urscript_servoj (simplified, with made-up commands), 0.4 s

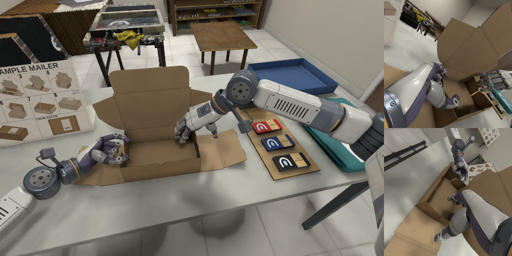R joints 66 49 -68 108 89 -62 -38, 511 -117 98, 18 -1 -98, 5 100 0, 96, tips 15 -12 123, 21 101 126, 4 106 126, -13 104 122, -28 100 105. L joints 23 51 -42 103 120 -20 12, 532 112 73, -4 -97 -24, -100 4 1, 37, tips 22 -11 121, 18 -81 120, 6 -45 64, -10 -42 58, -22 -41 52. Torso joints 639. Base. Head -12 46. Camera 126 -17 552, 68 -14 -72, -21 -98 0
right: servoj([1.1519, 0.8510, -1.1796, 1.8830, 1.5602, -1.0885, -0.6659])
right: rq_move(0)
right: set_thumb([0.015, -0.012, 0.123])
right: set_index([0.021, 0.101, 0.126])
right: set_middle([0.004, 0.106, 0.126])
right: set_ring([-0.013, 0.104, 0.122])
right: set_little([-0.028, 0.100, 0.105])
left: servoj([0.3932, 0.8951, -0.7380, 1.7920, 2.0994, -0.3507, 0.2037])
left: rq_move(158)
left: set_thumb([0.022, -0.011, 0.121])
left: set_index([0.018, -0.081, 0.120])
left: set_middle([0.006, -0.045, 0.064])
left: set_ring([-0.010, -0.042, 0.058])
left: set_little([-0.022, -0.041, 0.052])
set_torso([0.639])
set_base([0.000, 0.000, 0.0000])
set_head([-0.2085, 0.8031])

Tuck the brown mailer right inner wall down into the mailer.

right: servoj([1.1446, 0.8597, -1.1711, 1.8700, 1.5830, -1.0865, -0.6909])
right: set_thumb([0.015, -0.012, 0.124])
right: set_index([0.021, 0.105, 0.124])
right: set_ring([-0.013, 0.107, 0.121])
right: set_little([-0.028, 0.104, 0.102])
left: servoj([0.3833, 0.8827, -0.7350, 1.7756, 2.1045, -0.3614, 0.1893])
left: rq_move(166)
left: set_thumb([0.016, -0.013, 0.121])
left: set_index([0.016, -0.080, 0.120])
left: set_ring([-0.010, -0.041, 0.058])
left: set_little([-0.021, -0.041, 0.052])
set_base([0.000, 0.000, -0.0001])
